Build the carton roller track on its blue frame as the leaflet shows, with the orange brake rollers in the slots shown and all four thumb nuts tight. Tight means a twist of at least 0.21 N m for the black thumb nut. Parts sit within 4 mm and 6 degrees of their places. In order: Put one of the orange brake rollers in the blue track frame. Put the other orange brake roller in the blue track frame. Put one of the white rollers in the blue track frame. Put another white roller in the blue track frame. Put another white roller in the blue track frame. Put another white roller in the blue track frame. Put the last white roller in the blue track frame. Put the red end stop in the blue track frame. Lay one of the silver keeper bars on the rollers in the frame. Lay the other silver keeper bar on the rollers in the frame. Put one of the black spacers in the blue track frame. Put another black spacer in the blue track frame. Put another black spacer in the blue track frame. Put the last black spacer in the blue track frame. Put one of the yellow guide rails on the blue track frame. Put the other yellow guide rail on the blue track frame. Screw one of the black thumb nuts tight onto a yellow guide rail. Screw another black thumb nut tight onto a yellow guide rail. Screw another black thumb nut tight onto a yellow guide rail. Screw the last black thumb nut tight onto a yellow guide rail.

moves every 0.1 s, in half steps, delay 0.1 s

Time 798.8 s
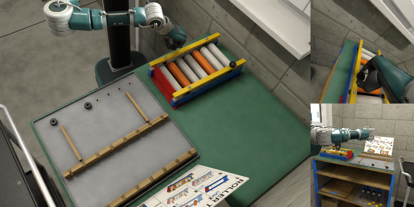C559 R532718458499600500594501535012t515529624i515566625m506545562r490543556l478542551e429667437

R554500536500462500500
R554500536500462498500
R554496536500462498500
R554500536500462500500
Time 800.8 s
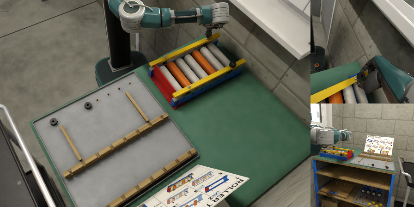C559 R570720481499600500528500596012t514529624i515566625m506545562r490543556l478542551e486676454

R496506496504500500500
R496508496e502502500
R498508500e502498500
R498508504
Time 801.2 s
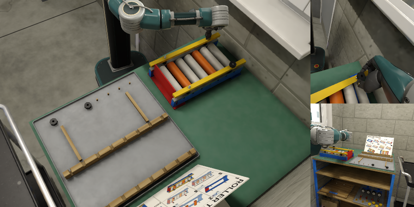C559 R570721480499600502528499596012t514529624i515566625m506545562r490543556l478542551e486676454

R498508504t502514497
R500506502
R500510502
R500510502
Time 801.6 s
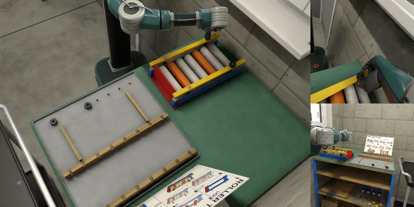C559 R570724480499600502528499596012t514529624i515566625m506545562r490543556l478542551e486677454

R498508502
R498504502
hold
hold
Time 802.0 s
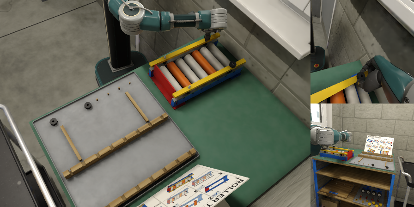C559 R569725480499600502528499596012t514529624i515567626m506545562r490543556l478542551e485678454

hold
hold
R498500500
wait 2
R500500500498544502500
R500498502498588504500e435482455
R498498502500600500500
R500500502500592500500
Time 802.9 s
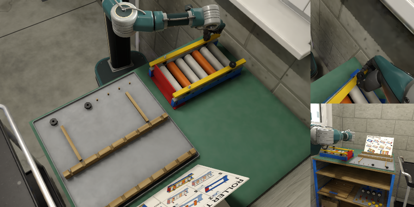C559 R569725480498600501570501572012t514529624i515567626m506545562r490543556l478542551e475675447

R500498502500568498500t501507498i501492498
R500498502498534498500t501500500i500499500e484444495
R504498494496508498500t500499500i500501500
R511498483t500498500i500502500
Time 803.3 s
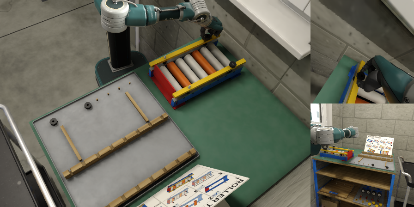C559 R570724480499600500588501547014t515528625i515568626m506545562r490543556l478542551e471665445

R519500483t499498500i500502500
R526502502500496500500t500497500i500502500
R514500527500492500500t500496500m500499505r500498504l500499504
R485498545500492500500m500498507r500499504l500499503
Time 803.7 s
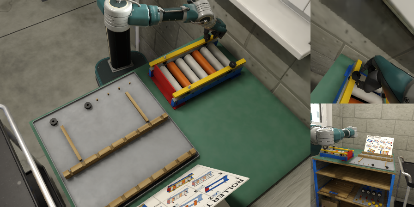C559 R573725480499600500586501550021t510522624i515571626m506545565r490542558l478541552e474667447

R457498537500492500500t502499500m500498507r500499503
R445500510500492498500t507503500m500500502r500500502l500500502
R468500476500494498500m500500502r500500502e465504483
R509500457500494500500t501501500m500500502r500500503
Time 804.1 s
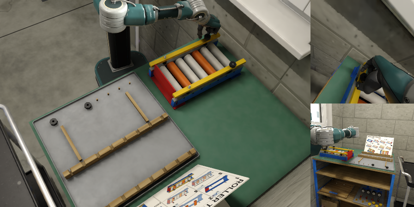C559 R565724481500600500584499554021t515522625i515573626m506544569r490541560l478541555e468667444

R541500467500494502500m500500504l500500502
R552502496500494502500i499493499r500500502
R530500530500492500500r500500502
R488500549500492500500l501500501
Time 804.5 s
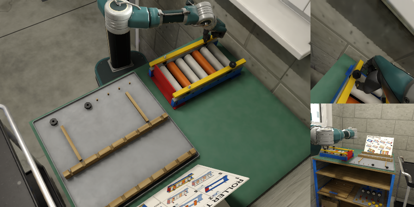C559 R574725479499600501581500559021t514521625i515571626m506543573r490541563l478541557e475670447

R457498533500494500500i500500499m500500501r500500502
R446500502500494500500t505505500r500499501l500500501e457496479
R470500470498494500500i500501500r500499501l500499501
R513500457500492500500r500499501
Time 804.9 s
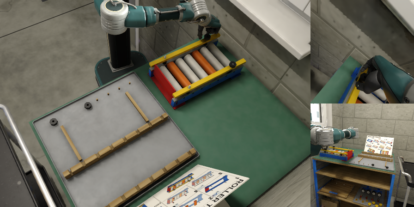C559 R565724480500600500578500563021t515523625i516573625m506543574r490541565l478540558e469669444

R546500473500492500500i499498500
R554502502500494500500i499493500l501500501
R528500534500494500500i499494500
R483500547498494500500i500498500
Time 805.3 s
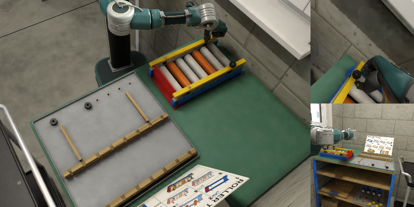C559 R574725480499600501574500567021t514522625i515571626m506543574r490540566l479540559e477673448

R454498529498494500500l500499501e469488484
R446498498500492500500e458498475
R474498468500494500500t503504499e475510486
R517502457502494500500t501501500i500501500e514514505
